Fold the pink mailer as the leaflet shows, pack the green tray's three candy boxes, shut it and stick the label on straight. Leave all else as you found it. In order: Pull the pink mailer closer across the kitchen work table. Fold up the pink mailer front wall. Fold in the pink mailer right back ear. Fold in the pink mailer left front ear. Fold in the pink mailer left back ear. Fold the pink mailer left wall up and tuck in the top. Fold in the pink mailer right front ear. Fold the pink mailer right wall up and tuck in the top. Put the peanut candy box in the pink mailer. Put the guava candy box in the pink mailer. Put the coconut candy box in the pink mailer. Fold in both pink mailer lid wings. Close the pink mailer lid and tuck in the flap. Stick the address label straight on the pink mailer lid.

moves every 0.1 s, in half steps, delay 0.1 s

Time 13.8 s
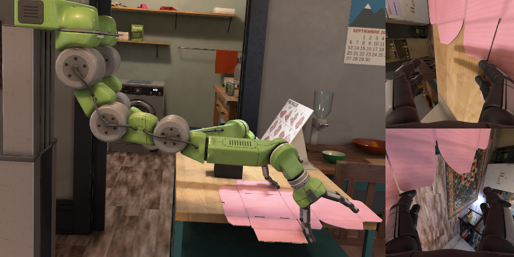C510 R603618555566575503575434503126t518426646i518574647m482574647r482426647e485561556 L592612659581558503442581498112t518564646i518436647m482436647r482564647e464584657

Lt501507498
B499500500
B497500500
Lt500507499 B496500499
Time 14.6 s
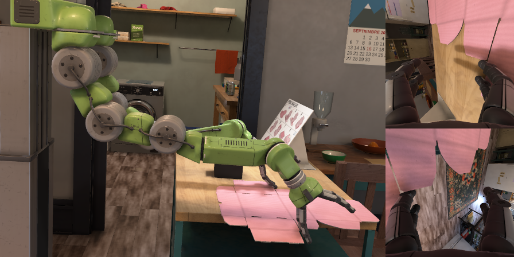C510 R600618555566575503575434503126t518426647i518574647m482574647r482426647e482561556 L589612659581558503442581498112t518564647i518436647m482436647r482564647e461584657

B490500500
B490500500
B489500500
B490501500
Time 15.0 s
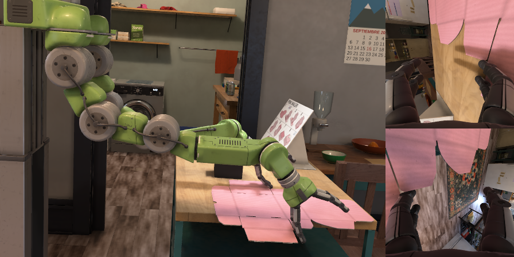C510 R596618555566575503575434503126t518426647i518574647m482574647r482426647e478561556 L585612659581558503442581498112t518564647i518436647m482436647r482564647e457584657

B490501500
B490501500
B490500500
B491500500
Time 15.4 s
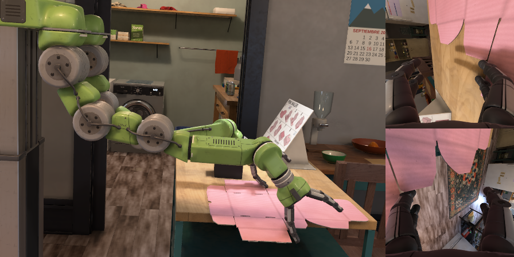C510 R591618555566575503575434503126t518426647i518574647m482574647r482426647e474561556 L580612659581558503442581498112t518564647i518436647m482436647r482564647e453584657

B492500500
B493500500
B495500500
B496501500
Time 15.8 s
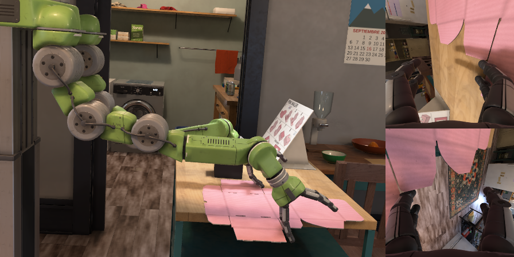C510 R588618554566575503575434503126t518426647i518574647m482574647r482426647e470561556 L577612658581558503442581498112t518564647i518436647m482436647r482564647e449584657

hold
Lt500508497
B499500500
B498500500
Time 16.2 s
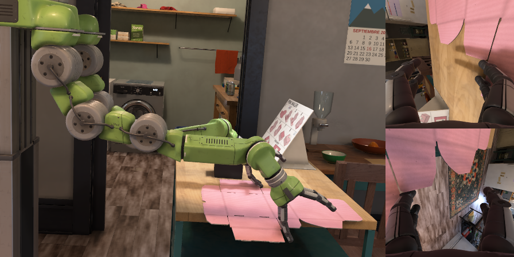C510 R587618555566575503575434503126t518426647i518574647m482574647r482426647e469561556 L576612659581558503442581498112t519564646i518436647m482436647r482564647e448584657

Lt500508498 B496500500
B495500500
B493500500
B492500500
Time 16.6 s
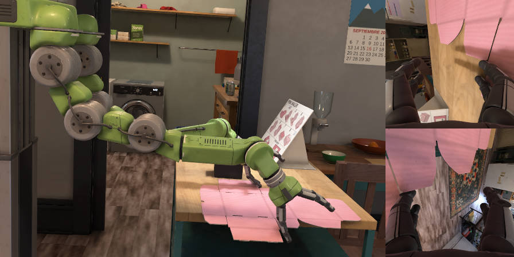C510 R586618555566575503575434503126t518426647i518574647m482574647r482426647e468561556 L575612659581558503442581498113t519564646i518436647m482436647r482564647e447584657

B491500500
Lt500508499 B491501500
Lt500507499 B490501500
B490501500
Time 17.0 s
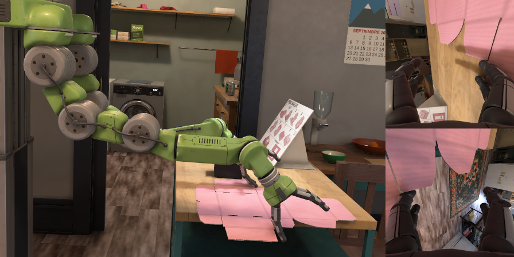C510 R582618555566575503575434503126t518426647i518574647m482574647r482426647e464562556 L571612659581558503442581498113t519564647i518436647m482436647r482564647e443584657

B489500500
B489500500
B490500500
B491501500
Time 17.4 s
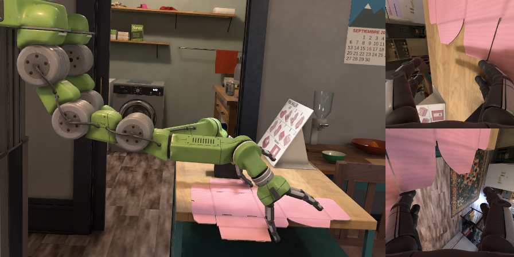C510 R577618555566575503575434503126t518426647i518574647m482574647r482426647e460561556 L566612659581558503442581498112t519564647i518436647m482436647r482564647e439584657

B491501500
B491500500
B493500500
B494500500
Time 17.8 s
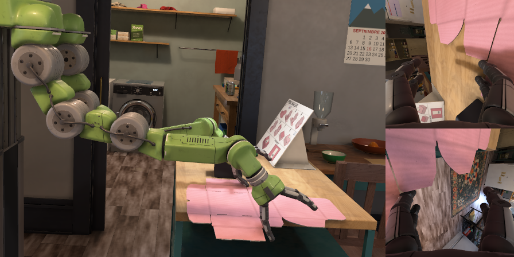C510 R574618555566575503575434503126t518426647i518574647m482574647r482426647e456561556 L563612659581558503442581498112t519564647i518436647m482436647r482564647e435584657

B496501500
B497500500
hold
B498500500
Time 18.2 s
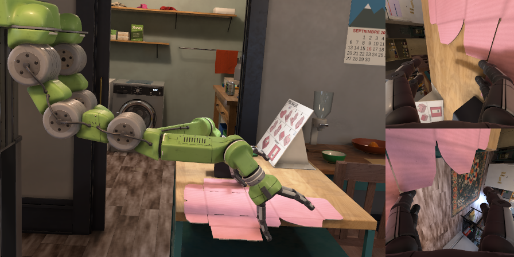C510 R572618555566575503575434503126t518426647i518574647m482574647r482426647e454561556 L561612659581558503442581498112t519564647i518436647m482436647r482564647e433584657

Lt500508497 B496501500
B495500500
hold
Lr500501499
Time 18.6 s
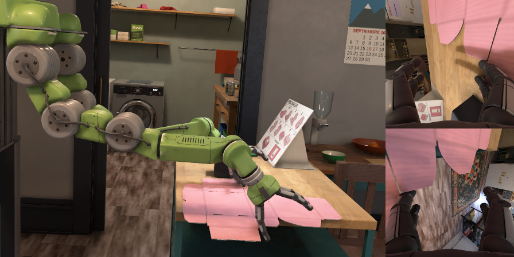C510 R571618555566575503575434503126t518426647i518574647m482574647r482426647e452561556 L559612659581558503442581498112t519564646i518436647m482436647r482564647e432584657

hold
hold
Lt500506499
hold
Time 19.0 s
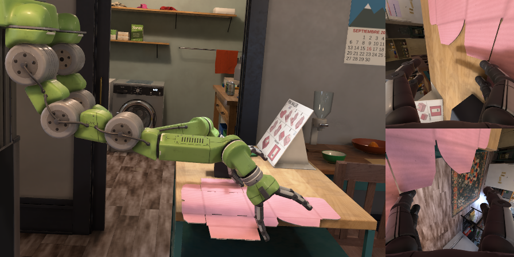C510 R570618555566575503575434503126t518426647i518574647m482574647r482426647e452561556 L559612659581559503441581498114t518566645i518436647m482436647r482564646e431584657

Lt500505500
hold
Lt500504500
hold
R496500501 L496500501500500500500t500504499
R472500500 L472500500t500503499
R443500497500500503500 L445502498500500503500
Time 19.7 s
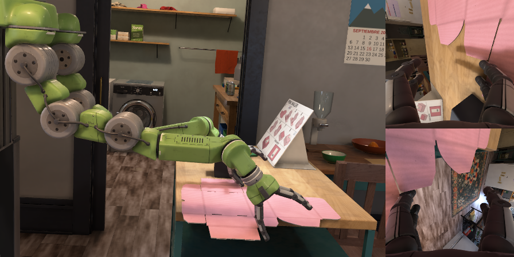C510 R570618555566575503575434503126t518426647i518574647m482574647r482426647e452562556 L559612658580559503441580498114t518565647i518436647m482436647r482564646e431584657

R425498496501500504500 L423502498501500504500
R422496499500500503500 L418502497501498504500
R423500498500500503500 L421504497501498504500
R429502498501498504500 L426506498499500506500t500503499
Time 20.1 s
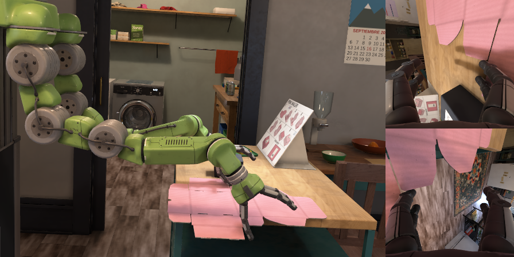C510 R557618554564577502577436503126t518426647i518574647m482574647r482426647e439568556 L546612658579561503439579498113t518565647i518436647m482436647r482564646e420589657

R437504502501498504500 L434506502499500506500
R444504510498500504500 L442506508499498506500
R461502521500500503500 L461504521501498504500
R479500535 L478504533501500504500
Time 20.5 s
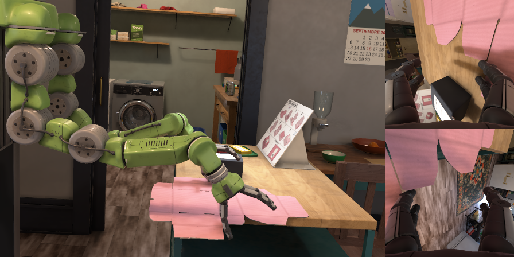C510 R543619554562578503578438504126t518426647i518574647m482574647r482426647e427573556 L532612658577564503436577497112t518564647i518436647m482436647r482564646e409592657

R493500542 L490504542499500506500
R497500544 L495504545499500506500t500504499
R498498530 L498504532
hold
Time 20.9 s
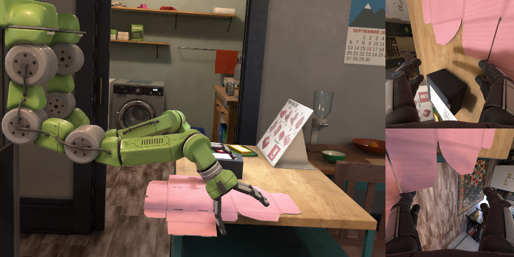C510 R541619562562579503579438504126t518426647i518574647m482574647r482426647e425573559 L529613665575566503434575496112t519564646i518436647m482436647r482564646e408592659

hold
L497504503503500500500r500500501
Rt500501500
R500496500t500503500i500498500m500498500r500502500 L497502503t500500499i500502500m500502500r500497500
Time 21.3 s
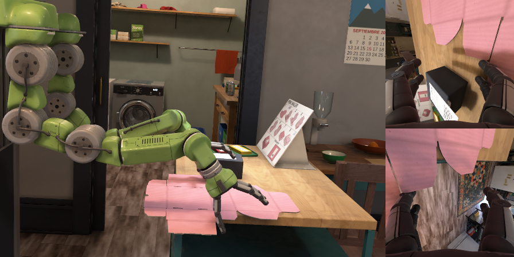C510 R541619563562579503579438504126t518426647i518574647m482574647r482426647e425573559 L529613667574567503433575497112t519564646i518436647m482436647r482564646e408592659

R503464497t500508500i500492500m500492500r500508500 L498490501t500493500i500508500m500508500r500491500
R508430494500498500500t500512500i500488500m500488500r500512500 L497472500t500488500i500512500m500512500r500489500
R519428492502484493500t500510500i500489500m500489500r500511500 L488456489500506503500i500512500m500512500r500488500
R528452490504466486500t500507500i500489500m500489500r500511500 L473456476501512507500t500493500i500512500m500512500r500489500
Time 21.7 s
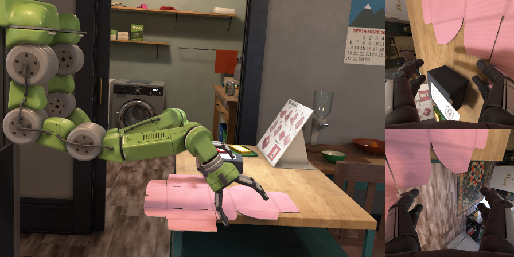C510 R542612563562579504579438504115t518435647i518565647m482565647r482435647e426571559 L529611667574567503433574497098t519557646i518443647m482443647r482556647e409592659

R537474488506448482500t500505500i500489500m500489500r500511500 L453472458502520509500t500496500i500512500m500512500r500489500
R542488489508440478500t500505500i500489500m500489500r500511500 L435490442503524513500t500495500i500512500m500512500r500489500
R543496493510444477500t500506500i500489500m500489500r500511500 L427500435503528516500t500493500i500505500m500505500r500495500
R537504498508454481500t500507500i500489500m500489500r500511500 L426500434501528514500t500491500i500504500m500504500r500495500
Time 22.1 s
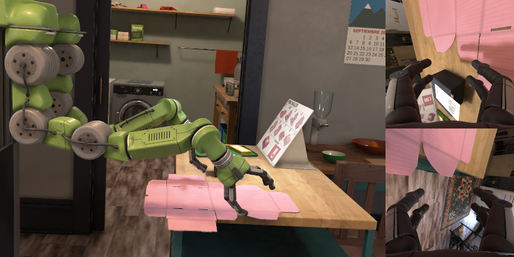C510 R550605562565571528566429526092t518444647i518552647m482552647r482448647e432569553 L520605659570572495429570507075t519549646i518458647m482458647r482542647e405590658

R529512507504468486500t500508500i500489500m500489500r500511500 L424502435501528514500t500491500
R521520514505478491500t500509500i500496500m500496500r500504500 L424502435503528516500i500515498m500515498r500485498
R518522516505484493500t500509500i500496500m500496500r500504500 L426502434501530514500t500499500i500501500m500501500r500499500
R520522515503484495500t500509500 L427506433502530512500t500499500
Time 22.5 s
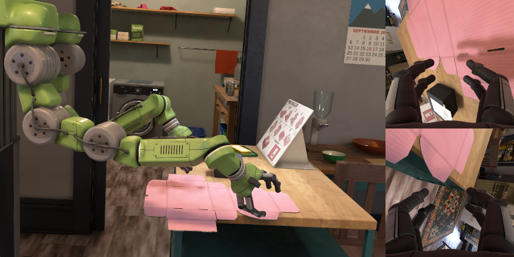C510 R557608563562562548550422537071t518453647i518540647m482540647r482460647e441568548 L504606645560579484425562523059t519539646i518464646m482464646r482535646e397590657

R520522515503484495500t500502500i500490499m500490499r500510499 L432514429502534509500
R519524513505484496500t500501500i500499500m500499500r500501500 L437520425501536504500
R519524513505486496500t500502500i500501500m500501500r500499500 L440522423500536503500
R517522515503486495500 L440522423500536503500
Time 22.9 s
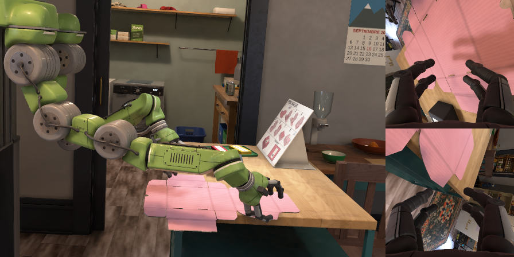C510 R561613567558558557542419540059t518460647i518534647m482534647r482466647e449565546 L490608629550582472429557541060t519538646i518463647m482463647r482537647e390590656

R510512512502490496500 L438522424500538503500
R502502506e514488499 L442520428498536501500e486512501
Re503496500 L459512453498524501500
L483504483
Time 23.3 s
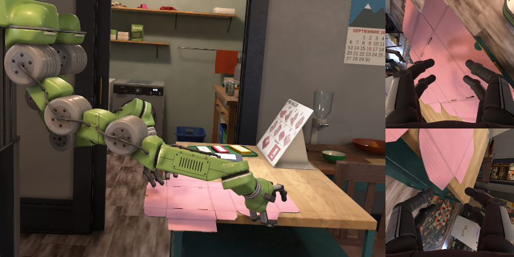C510 R564616569555556562537417542059t518462647i518537647m482537647r482463647e456562545 L478613613540583461441556558060t519538646i518462647m482462647r482537647e384592657

hold
hold
L498500501
R497498500
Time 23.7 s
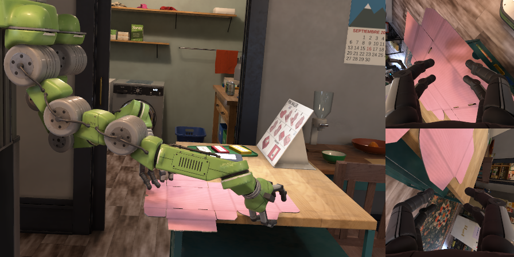C510 R564616569555556562537417542059t518462647i518537647m482537647r482463647e455562545 L476614611538583459443556561060t519538646i518462647m482462647r482537647e384592657

hold
R494496499 L497500503
hold
hold
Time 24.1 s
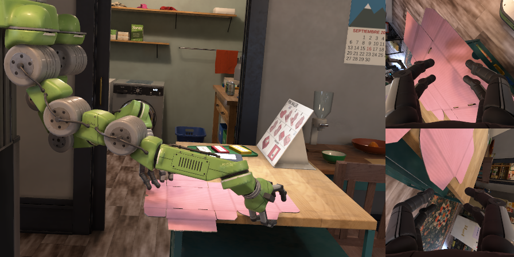C510 R563616569555556562537417542059t518462647i518537647m482537647r482463647e455562545 L476614611538583459443556561060t519538646i518462647m482462647r482537647e384592657

hold
hold
R498498501 L497518500
L499536498
R498496501 L499544498
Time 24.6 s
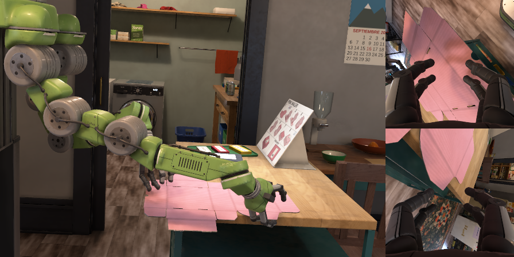C510 R564616569555556562537417542059t518462647i518537647m482537647r482463647e455562545 L476616611538583459443556561060t519538646i518462647m482462647r482537647e383593657

L497538500
R498498501 L496524501
R498500507 L498510501
R495498535 Lr500502500
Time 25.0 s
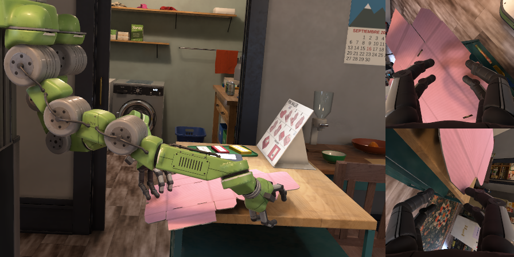C510 R564616569555556562537417542059t518462647i518537647m482537647r482463647e455562545 L476623610538583459443556561060t519538646i518462647m482462647r482536646e381594658

R494498566 Lr500503500
R493498583
R495496579
R495498551
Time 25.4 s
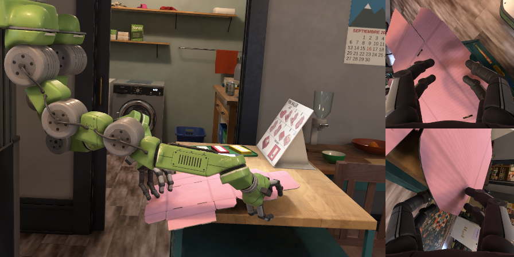C510 R563616582555556562537417542059t518462647i518537647m482538647r482463647e453564550 L476623610538583459443556561060t519538646i518462647m482462647r482536646e381594658

Lr500503501
Lr500504501
hold
L500496500r500504501
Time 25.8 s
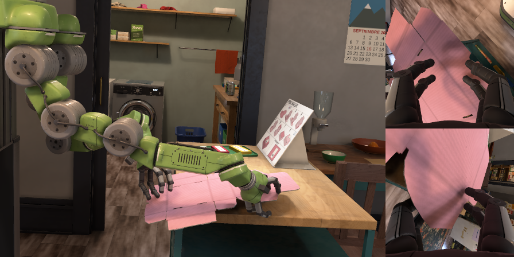C510 R563616586555556562537417542059t518462647i518537647m482538647r482463647e452565553 L476623611538583459443556561060t519538646i518462647m482462647r482537646e381594658

L513472503500502500500r500504501
L531448506499504498500
L557456513496508498500
L579480521495512497500r500499499
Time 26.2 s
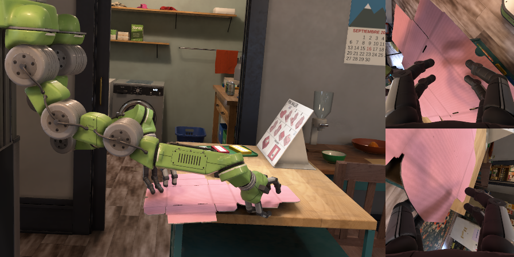C510 R563616586555556562537417542059t518462647i518537647m482538647r482463647e452565553 L480616611538582458445557561060t519538646i518462647m482462647r482540647e386593657

Rt500500499 L590492525493512495500r500498499
L587496525495512494500
L574502522496510495500r500499500
L557510516497508497500
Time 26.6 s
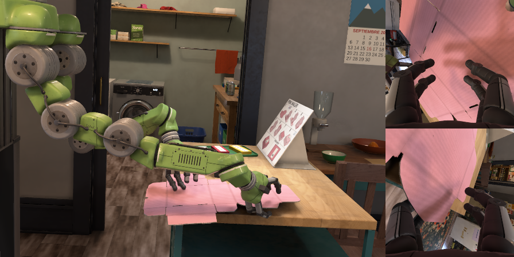C510 R563616586555556562537417542059t518462646i518537647m482538647r482463647e452565553 L499615616536580451452560564060t519538646i518462647m482462647r482538646e402591655

L530520509
L508528504
Rt500501500 L498522501
R496492501499498498500
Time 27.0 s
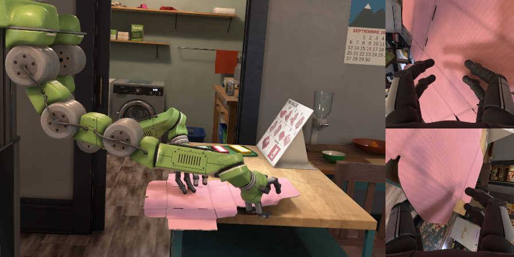C510 R563616586555556562537417542060t518462646i518537647m482538647r482463647e452565553 L505619618535579450454561565057t519535646i518462647m482462647r482535646e409590655

R489470506492482491500 Lt500504501
R480446511486464480500 Lr500505501
R472434510481454474500 Lt499505502
R465434511482452471500 L496510498499502498500t499506502r500506501
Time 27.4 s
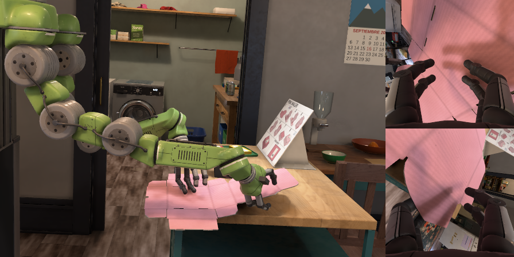C510 R560609588550555567521417552060t518462646i518537647m482538647r482463647e452565553 L505618618535579450454561565056t519534646i518462647m482462647r482534646e409590655

R458438508482452468500t500501501 L496512498t499507502r500507501
R452444508482452465500 Lt500508501r500508501
R447448507481450464500t500503501
R441454507481448461500t500504500 Lt500509501r500509501
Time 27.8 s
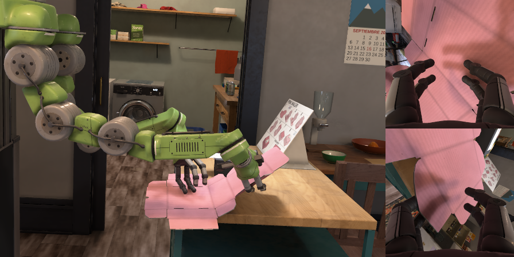C510 R550596590539553575481425563061t518460647i518537647m482538647r482463647e450564551 L505618618535579450455561565056t518534646i518462647m482462647r482535646e409590655

R437462505480448460500 Lt500509501r500509501
R433468503481450461500t500504499 Lt500510501r500509501
R432472501483452463500
R430474500485452463500
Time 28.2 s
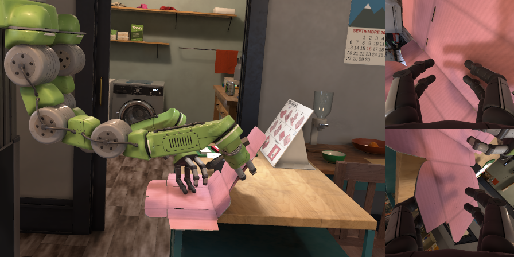C510 R537589590527555579439446558060t518462647i518537647m482538647r482463647e445566551 L505618618535579450455561565058t518536646i518462647m482462647r482537647e409590655

R428480497487450464500 Lt500510501
R428486494488450466500t500504499 Lr500508500
R428492491490450469500
R428496491490450469500 Lt500511501
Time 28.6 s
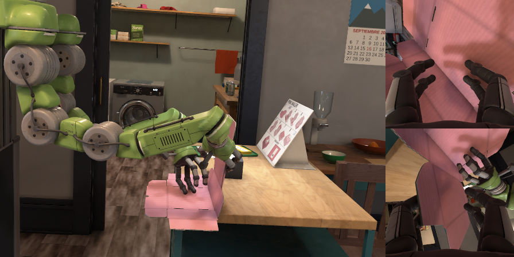C510 R522585589513557581411471535059t518462647i518538647m482538647r482463647e440568550 L505618618535579449455562565058t518536646i518462647m482462647r482538647e409590655

R429502488490450469500
R430506490490454472500
R432512493484462477500
R446514497482474484500t500502500
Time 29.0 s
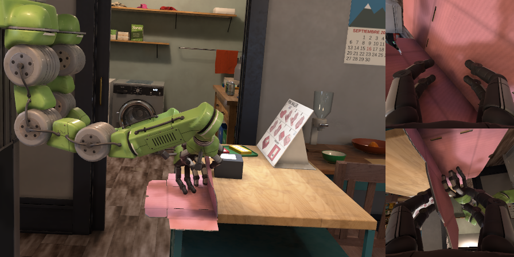C510 R507586586499562579400494504058t518463646i518538647m482538647r482463647e435569550 L505618618535579449455562565059t518537646i518462647m482462647r482538647e409590655

R502504506495506507500 Lt500511501
R563494514513538528500
R596490517520556540500t500503500
R602492515520562543500 Lt500511501r500505501
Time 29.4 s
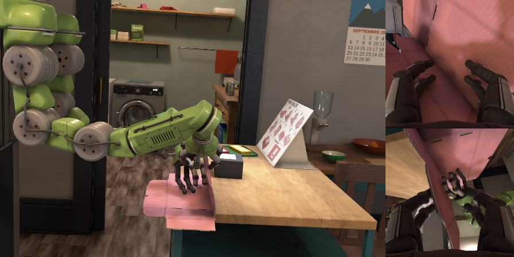C510 R510586587502562579402487513058t518464646i518538647m482538647r482462647e435569551 L505618618535579450456562565059t519537646i518462647m482462647r482539646e409590655

R598502513518564545500
R594512511518566545500t501500500
R592522508516566546500 Lt499511501r500504501
R589528505518566547500
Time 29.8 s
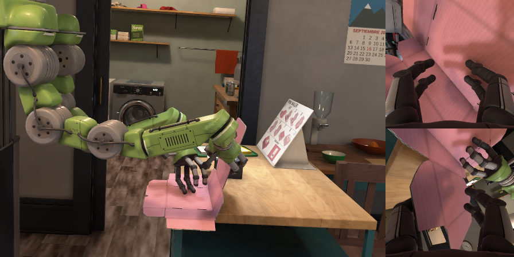C510 R531587590519555581426454549058t519463647i518538647m482538647r482462647e443567550 L505618618535579450455561565060t519538646i518462647m482462647r482539647e409590655

R584534499521564548500
R578538491521560545500t499499500 Lr500503501
R565538478517554540500
R552534463515546534500 Lt499510501
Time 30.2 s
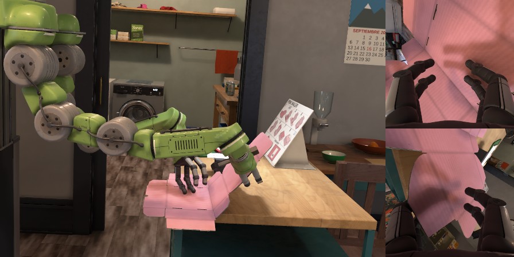C510 R548594589534553578470428562059t519463647i518538647m482538647r482462647e449564551 L505618618535579450455561565060t519538647i518462647m482462647r482539647e409590655

R538524436510534525500
R528516413505522516500 Lr500503500
R519512400503516510500 Lt499510501r500503500
R514510406503512507500 L497514500500500500500
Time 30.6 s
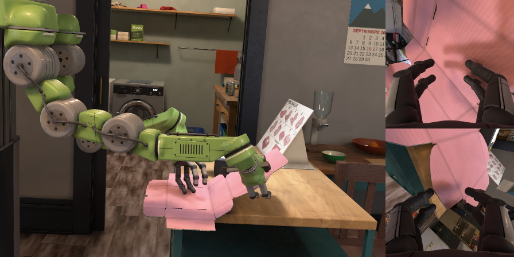C510 R555599575541554574496421561059t518462647i518538647m482538647r482462647e454561546 L505618618535579450455561565059t518537647i518462647m482462647r482539647e409590655

R508506440 Lr500502500
R504502479500504503500
R500500500
hold
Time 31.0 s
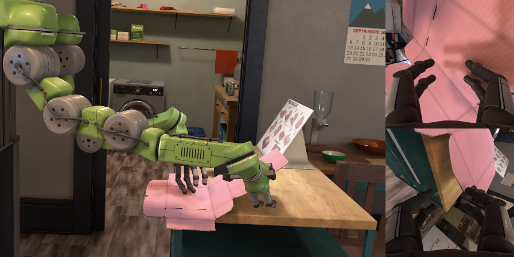C510 R557600564542554572501420560059t518462647i518538647m482538647r482462647e457557539 L505618618535579450454561565059t518537647i518462647m482462647r482539647e409590655

Lt499509501
hold
R500500503 Lr500501501
R503502503 Lt500509501
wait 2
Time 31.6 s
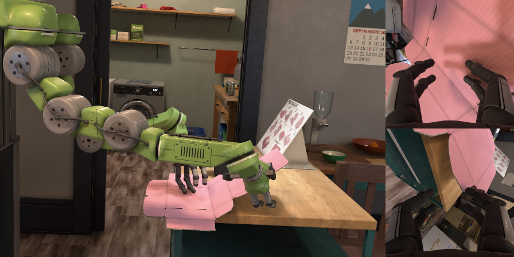C510 R557601564543555572501420560059t518462647i518538647m482538647r482462647e457557539 L505618618535579450454561565059t518537647i518462647m482462647r482538647e410590655

hold
R465502505496506511500t500503500i500497500m500497500r500503500 L497496500r500502500
R429504508491514520500t500508500i500491500m500491500r500509500 L497478500
R408504510489518527500t500512500i500488500m500488500r500512500 L494476505515514503500r500500499
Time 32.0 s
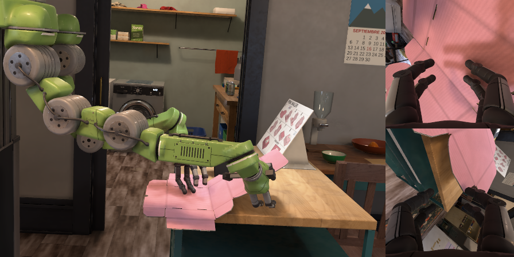C510 R555601564542557571504421561058t518463647i518537647m482537647r482463647e454559540 L505618618535579450454561565060t518538647i518462647m482462647r482538647e410590655

R402500512488520530500t500512500i500488500m500488500r500512500 L490488516536532509500t500498499
R401502511487520531500t500505499i500492498m500492498r500508498 L491500520548542515500t500493499r500499500
R402508510488518533500t500501500i500499500m500499500r500501500 L494508521552546517500
R404508508488518533500t500502499i500497499m500496499r500504499 L495510519554546518500t500496500
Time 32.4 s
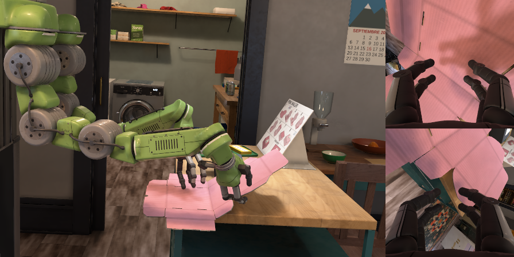C510 R535602566539571559529430565032t518476646i518524646m482524646r482476647e436567547 L504616621521590463465543584064t518542647i518462647m482462647r482538647e418584653

R404508508488520533500t500511497i500486496m500486496r500514496 L494510518554544518500
R404508511487520531500t500502500i500499500m500499500r500501500 L493512513543536514500
R402508515488520530500t500498501 L492518509528524509500
R405512526491526520500 L493526508514512504500
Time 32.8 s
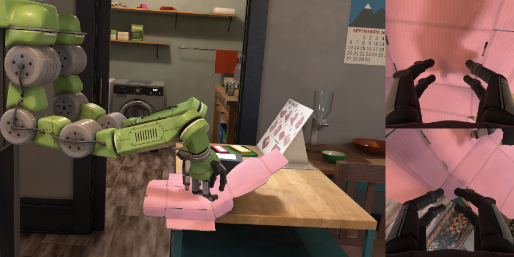C510 R516605567529583547553445565018t518482645i518516644m482516644r482484644e422567552 L502619625502600494491506599060t518538647i518462647m482462647r482538647e429576646

R409518537495534507500t500498501 L497528505
R411522546497540500500 L498530504
R413524552498542494500 L498528501
R416524552498542491500 L497532503
